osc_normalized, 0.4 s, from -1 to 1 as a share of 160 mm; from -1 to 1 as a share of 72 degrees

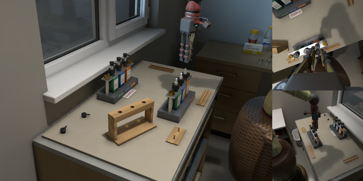R 445 148 243, 0 0 -100, 5 -100 0, 20. Base. Camera -242 1075 655, 66 -59 -47, -66 -75 3

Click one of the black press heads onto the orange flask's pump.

[-0.009, 0.007, -0.065, 0.000, 0.001, -0.004, 0.82, 0.000, 0.000, 0.000]
